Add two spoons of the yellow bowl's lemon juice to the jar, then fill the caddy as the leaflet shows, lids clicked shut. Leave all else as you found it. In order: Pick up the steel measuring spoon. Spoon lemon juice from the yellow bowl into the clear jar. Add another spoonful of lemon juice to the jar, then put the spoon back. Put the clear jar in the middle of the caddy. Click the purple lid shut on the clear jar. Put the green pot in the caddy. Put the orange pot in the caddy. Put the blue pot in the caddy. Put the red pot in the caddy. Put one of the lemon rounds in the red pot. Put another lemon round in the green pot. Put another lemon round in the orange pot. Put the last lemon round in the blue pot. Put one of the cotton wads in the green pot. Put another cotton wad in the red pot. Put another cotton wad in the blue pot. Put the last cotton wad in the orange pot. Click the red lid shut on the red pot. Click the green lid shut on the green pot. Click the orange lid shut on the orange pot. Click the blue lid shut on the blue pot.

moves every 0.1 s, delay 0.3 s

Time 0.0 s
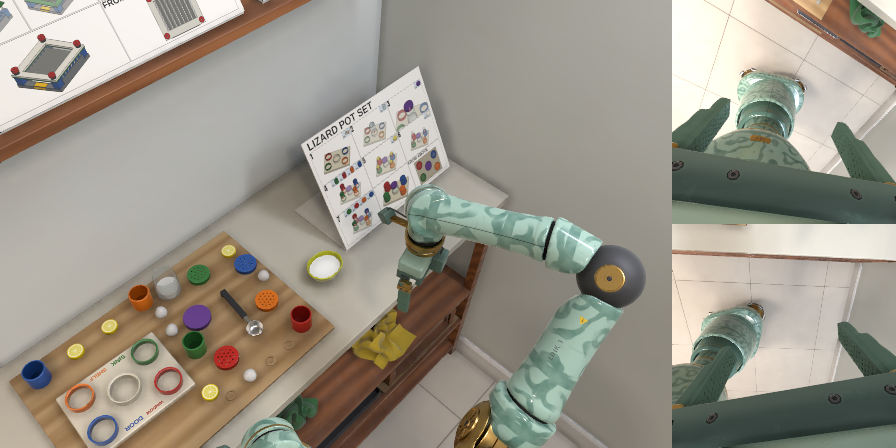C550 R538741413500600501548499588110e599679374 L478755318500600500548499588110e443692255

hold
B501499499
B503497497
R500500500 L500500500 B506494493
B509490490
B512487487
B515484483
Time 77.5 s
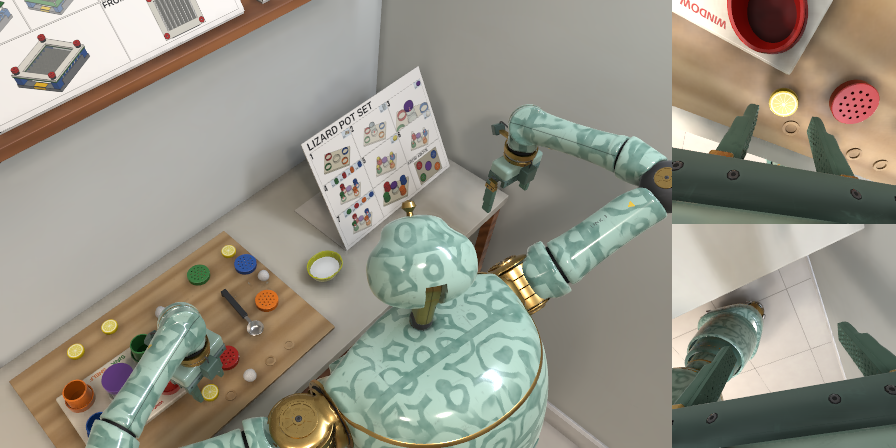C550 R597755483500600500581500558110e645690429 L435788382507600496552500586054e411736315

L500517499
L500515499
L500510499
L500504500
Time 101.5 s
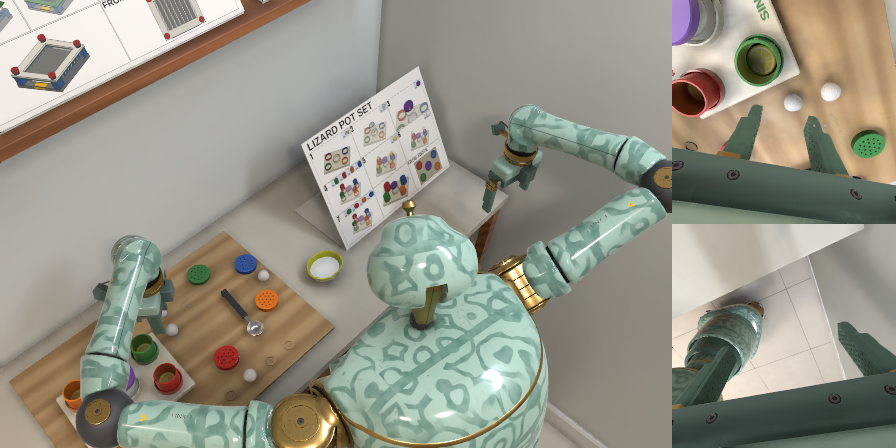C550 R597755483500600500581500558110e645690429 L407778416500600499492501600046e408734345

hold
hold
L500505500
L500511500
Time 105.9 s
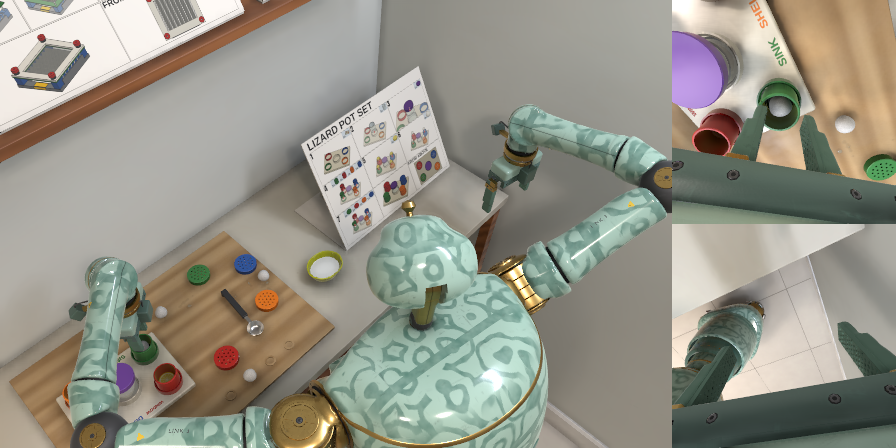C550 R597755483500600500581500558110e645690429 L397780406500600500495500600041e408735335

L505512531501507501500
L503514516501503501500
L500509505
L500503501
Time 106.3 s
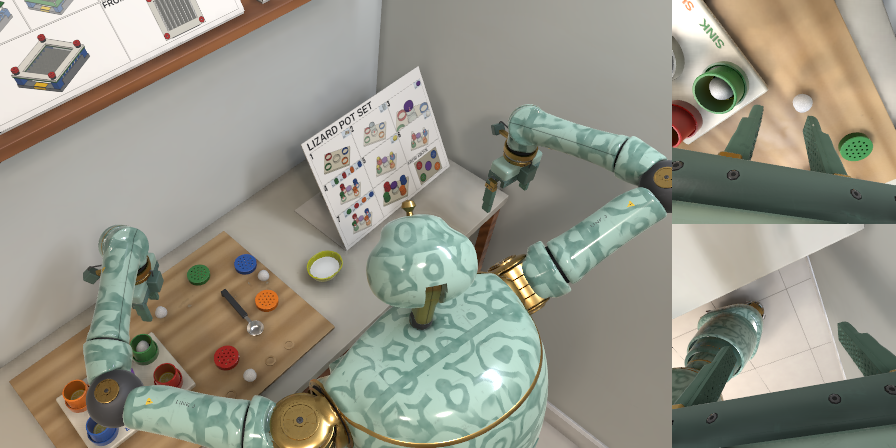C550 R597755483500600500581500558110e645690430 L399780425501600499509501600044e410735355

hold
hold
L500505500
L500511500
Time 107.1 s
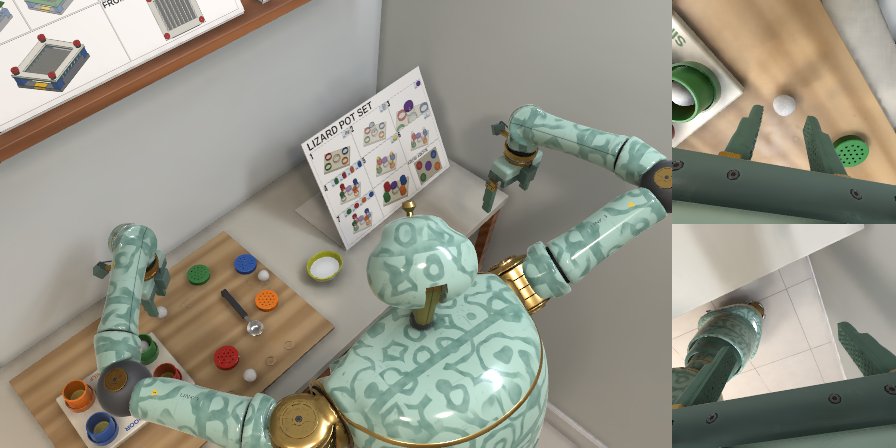C550 R597755483500600500581500558110e645690429 L400786430500600500511500599044e411739358

L500506500
hold
hold
L500500499500500500478
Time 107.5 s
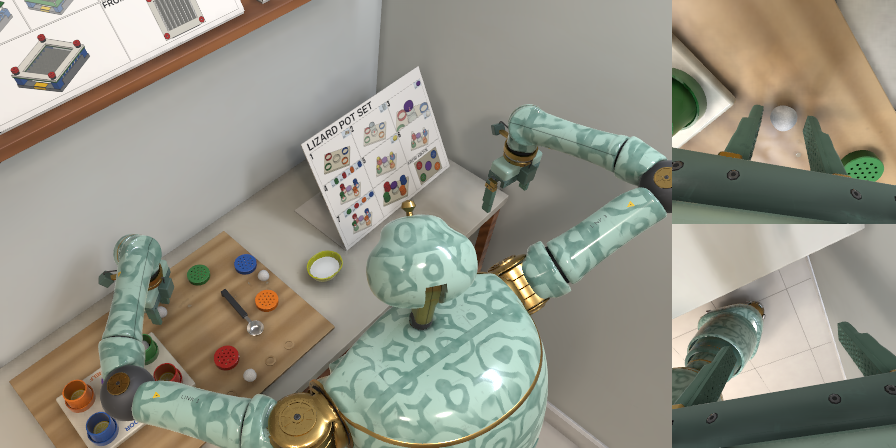C550 R597755483500600500581500558110e645690429 L400795430500600500512500599044e411743358

hold
hold
L500499500
L500498500
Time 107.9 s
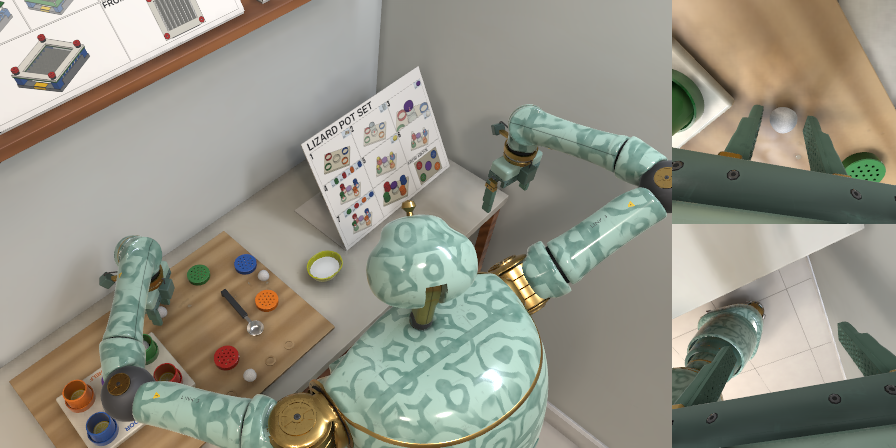C550 R597755483500600500581500558110e645690429 L400795430500600500512500599039e411743358

L500492500
L500484499
L501471497
L502462493
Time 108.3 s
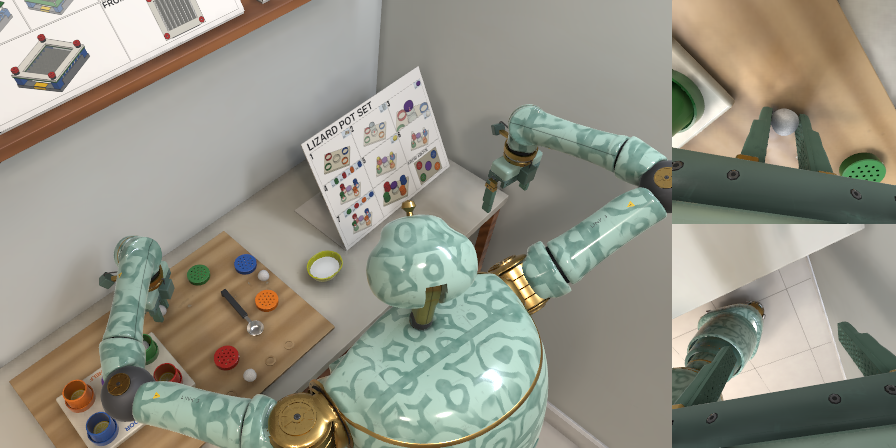C550 R597755483500600500581500558110e645690429 L400795430500600500512500599026e411743358

L506466480500501500500
L510476466500503500500
L512487457499504499500
L513495454499504499500
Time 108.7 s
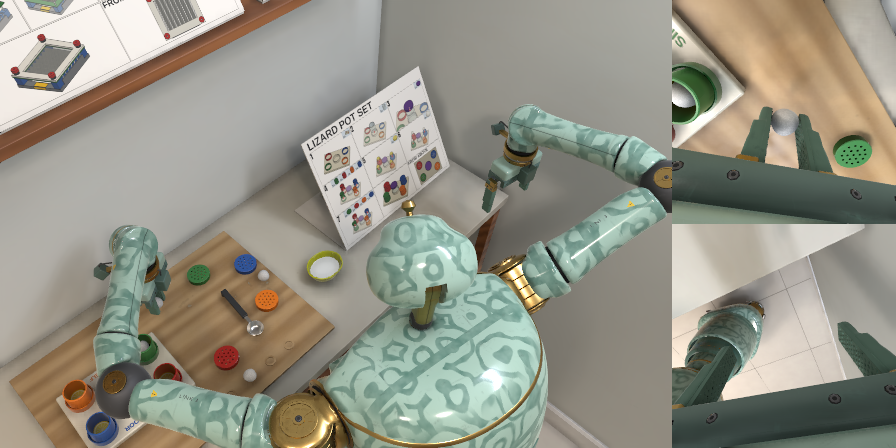C550 R597755483500600500581500558110e645690429 L400784428500600500512500599026e410738357

L513498453499503499500
L514498452499503499500
L514499453499504499500
L513499456499504499500
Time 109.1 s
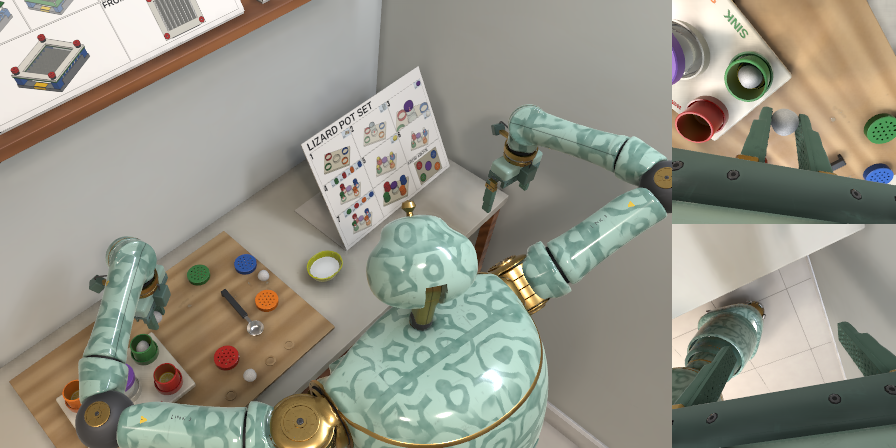C550 R597755483500600500581500558110e645690430 L405777412499600501517499598026e408734340

L510499467
L506499479499501499500
L503500489
hold
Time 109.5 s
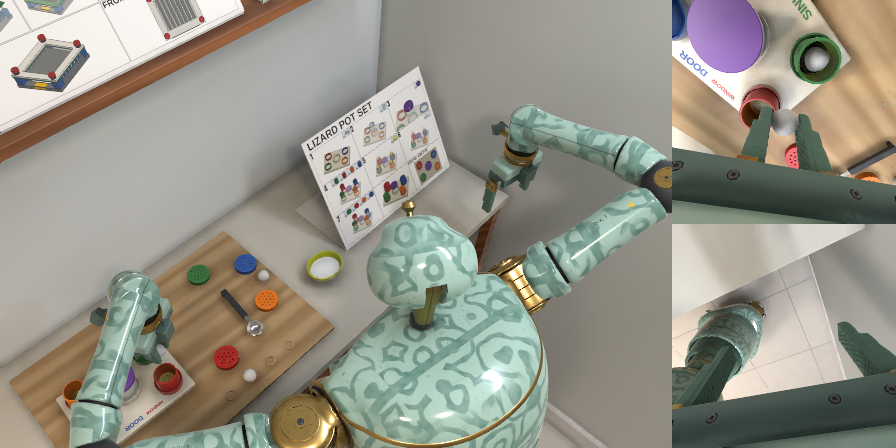C550 R597755483500600500581500558110e645690430 L410776392499600501523499597026e409733321

hold
hold
L501503500
L501506499
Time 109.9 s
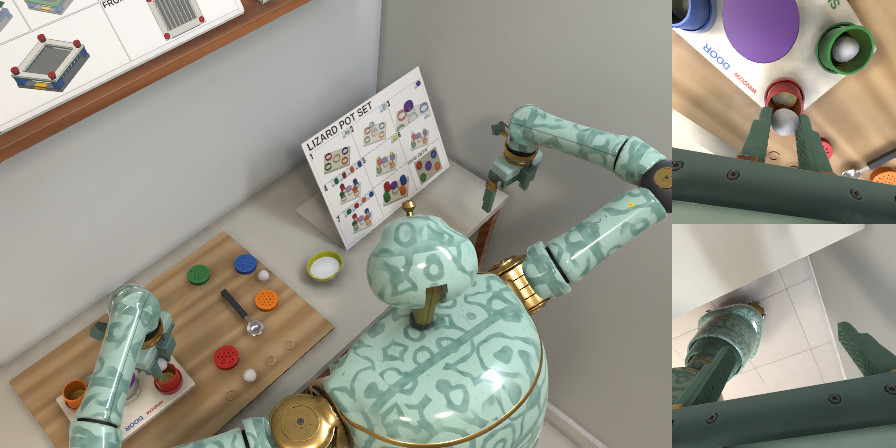C550 R597755483500600500581500558110e645690430 L412776387500600500523500597026e411733315

L502510499500501500500
L502512499
L501511499
L501508499500500500511
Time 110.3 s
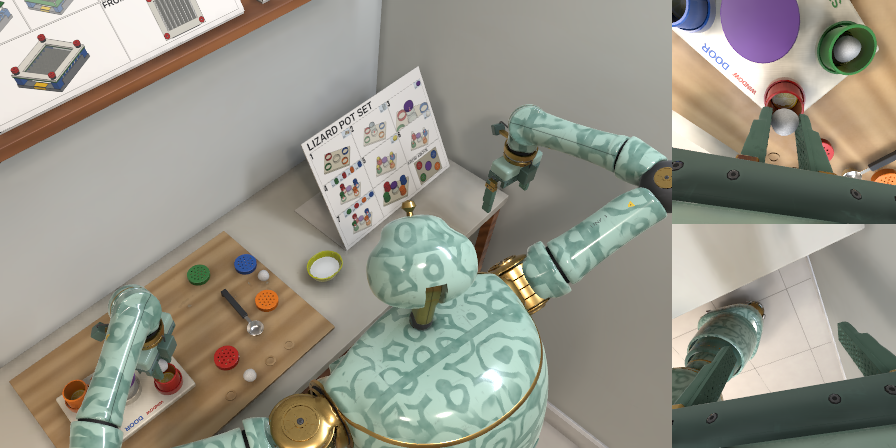C550 R597755483500600500581500558110e645690429 L412778387500600500523500597026e411734315

hold
hold
hold
L501499500
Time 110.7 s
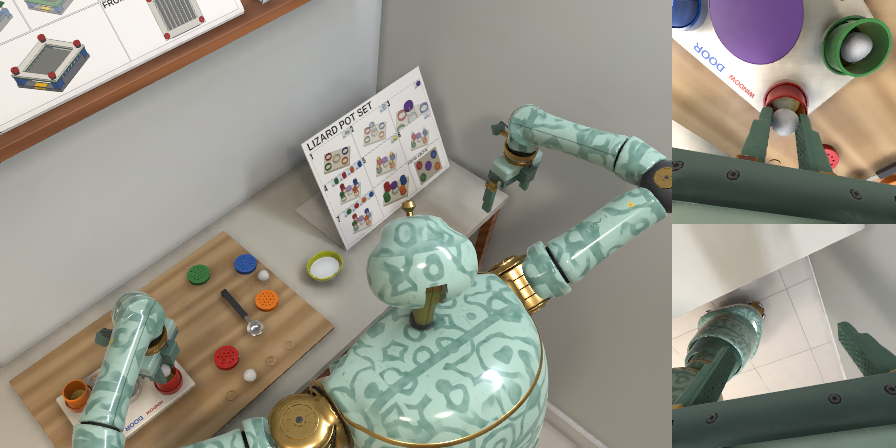C550 R597755483500600500581500558110e645690429 L413782386500600500524500597028e411735315

L505493500
L512488501500502499500
L528491503499506497503
L544499505498508495505
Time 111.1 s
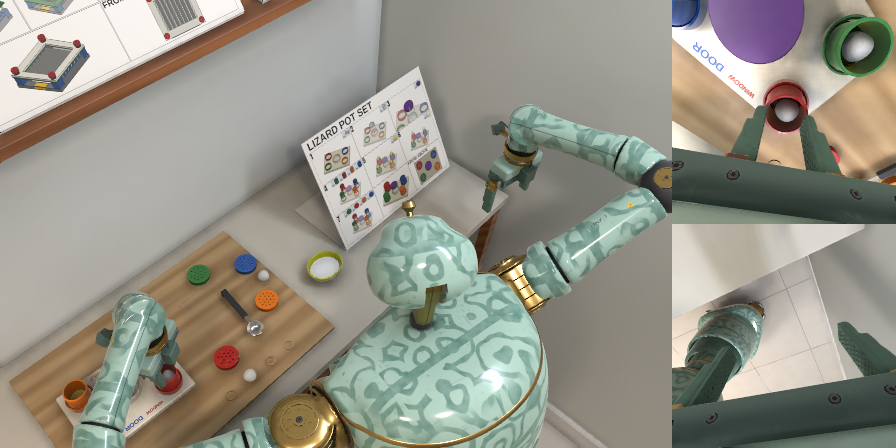C550 R597755483500600500581500558110e645690429 L413782386500600500524500597037e411735315

L552504506497510494500
L554506506497510493507
L554507505498510493500
L551508505498509494500
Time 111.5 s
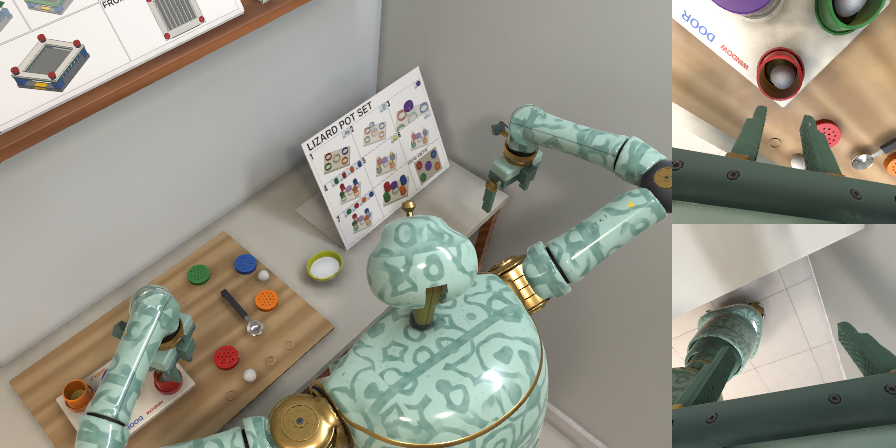C550 R597755483500600500581500558110e645690429 L424779388504600498531500595037e410734318

L540506504498508495500
L527504502499505496500
L514502501499502497500
hold
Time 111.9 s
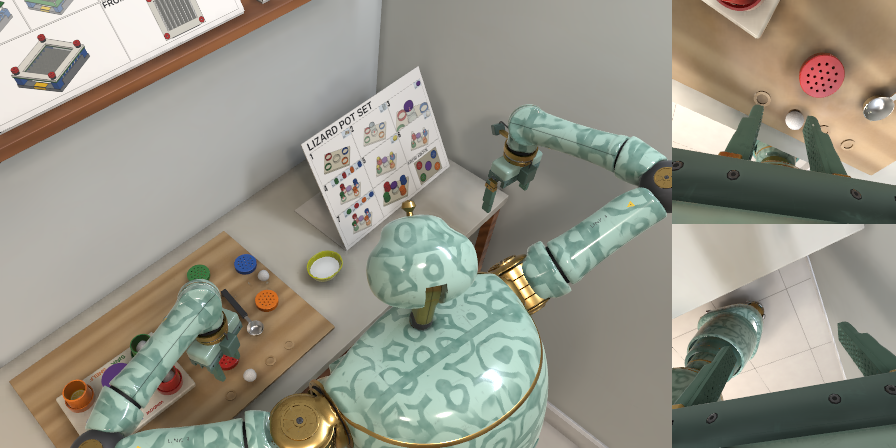C550 R597755483500600500581500558110e645690430 L447782390512599493545501589044e408735330

hold
hold
L500504500e500507499
L501511500
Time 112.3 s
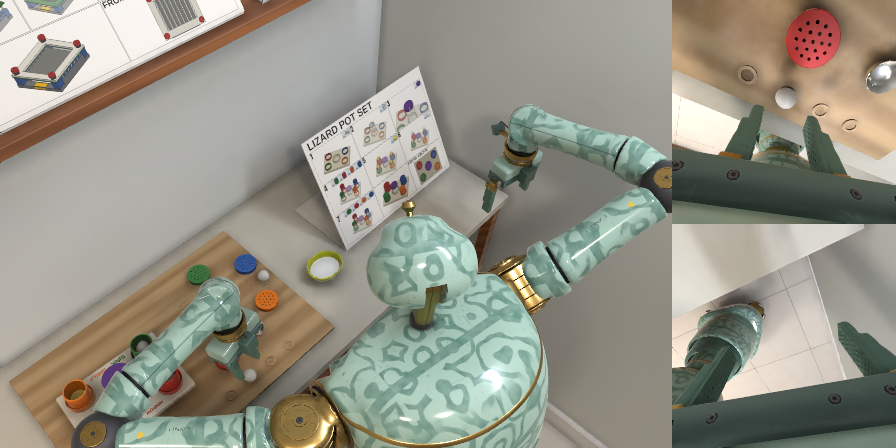C550 R597755483500600500581500558110e645690429 L454784391515598491549500587044e408736335

L501519500
L500523500
L500520500501500500500
L500514499
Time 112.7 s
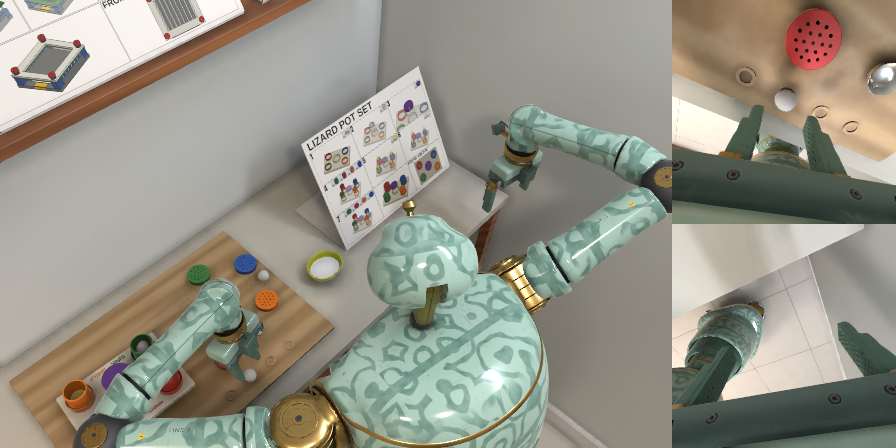C550 R597755483500600500581500558110e645690430 L454786391515598491549500587044e408738335

L501507499
hold
hold
L500499500500500500479
